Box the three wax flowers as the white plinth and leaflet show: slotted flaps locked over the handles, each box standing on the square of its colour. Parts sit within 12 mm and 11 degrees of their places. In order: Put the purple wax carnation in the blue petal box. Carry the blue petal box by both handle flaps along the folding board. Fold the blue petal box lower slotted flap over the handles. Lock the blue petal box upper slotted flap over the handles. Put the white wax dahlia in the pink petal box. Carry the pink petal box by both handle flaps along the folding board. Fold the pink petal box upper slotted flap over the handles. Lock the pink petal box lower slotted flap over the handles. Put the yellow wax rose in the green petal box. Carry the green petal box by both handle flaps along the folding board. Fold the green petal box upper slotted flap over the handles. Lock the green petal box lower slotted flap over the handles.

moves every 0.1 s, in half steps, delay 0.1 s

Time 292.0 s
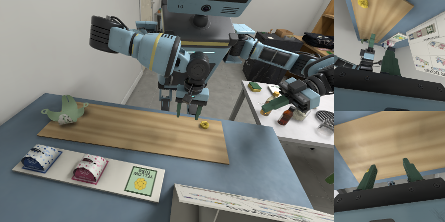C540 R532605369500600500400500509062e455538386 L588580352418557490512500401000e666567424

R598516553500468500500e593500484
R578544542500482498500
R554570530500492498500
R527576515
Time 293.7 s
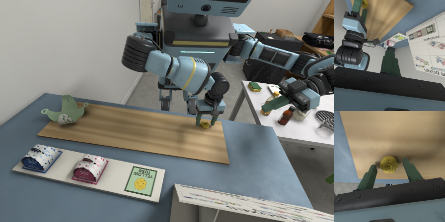C540 R554628381500600500401500488062e481550380 L588580352418557490512500401000e666567424

hold
R500500500500500500473
hold
R500500500
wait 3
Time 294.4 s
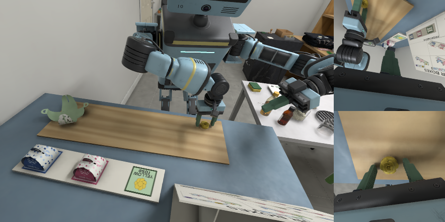C540 R554629381500600500401500488056e481550380 L588580352418557490512500401000e666567424

hold
hold
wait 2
R500468500
R500432500e492460508
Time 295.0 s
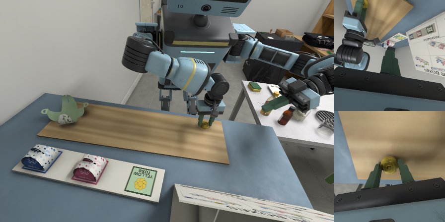C540 R554629381500600500401500488040e481550380 L588580352418557490512500401000e666567424

R496402499e482440514
R485396501
R448418503
R410452506500498500500
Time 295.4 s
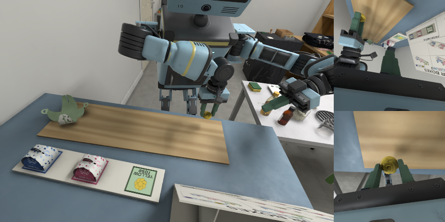C540 R553610381500600500401500488040e477539382 L588580352418557490512499401000e666567424

R387478507500496500500
R381494507502496500500
R378502509502496500500
R378502509501494502500e383510547
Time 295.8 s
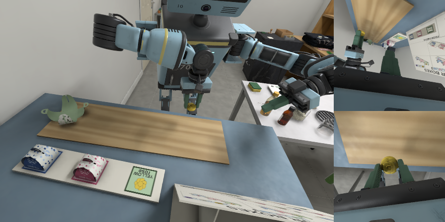C540 R531604382501600500401501486040e454537387 L588580352418557490512499401000e666567424

R378502509501494502500e387514556
R378500509500494500500e390520568
R378502509500492500500e392524578
R379502507500492502500
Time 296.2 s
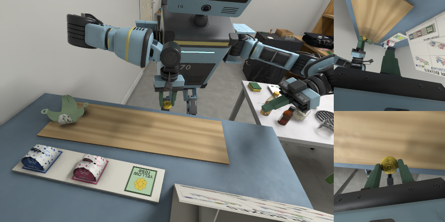C540 R505604384501600500402501482040e429540398 L588580352418557490512499401000e666567424

R379502507501492502500
R381500507501492502500
R379500507500492502500
R379500507500492500500
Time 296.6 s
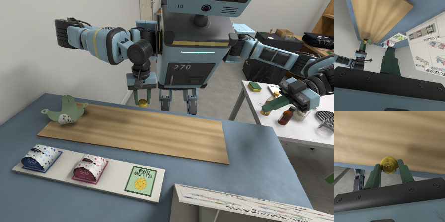C540 R479604385501600500403501476040e408549418 L588580352418557490512500401000e666567424

R379500507500492500500
R379500507501492502500
R379502507501492502500
R379502507500494502500
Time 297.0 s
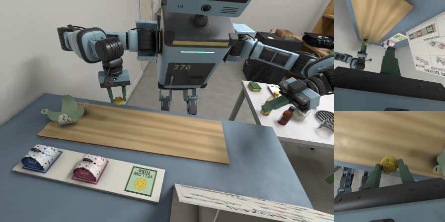C540 R453604386501600500405501470040e397560439 L588580352418557490512499401000e666567424

R377500506500494502500
R375500506501494502500
R377500505501496502500
R379502505500496502500
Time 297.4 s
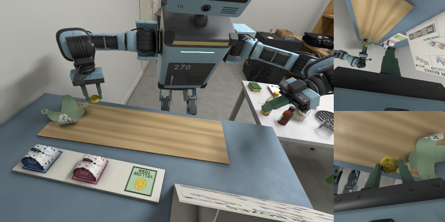C540 R426604387501600500406501465040e394568455 L588580352418557490512499401000e666567424

R383512506
R393526506
R427542503
R463550499
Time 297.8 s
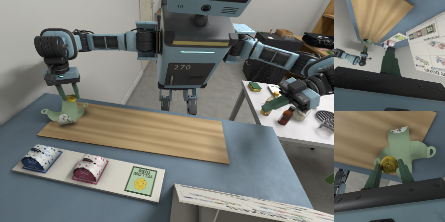C540 R402607389501600500407501463040e394570463 L588580352418557490512499401000e666567424

R486534499500498502500e501508502
R496512499
R499502498500500500500
hold
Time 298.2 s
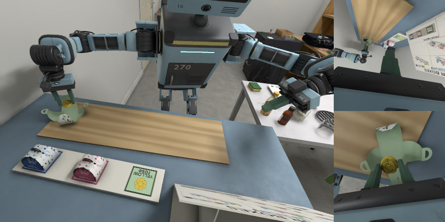C540 R397614389500600500407500463040e394572465 L588580352418557490512499401000e666567424

R500500500
R500502500
R494520500
R486540499
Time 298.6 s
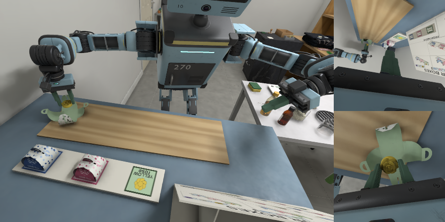C540 R397614388500600500407500463040e394571465 L588580352418557490512500401000e666567424

R485552501
R490552500
R494542500
R498530500
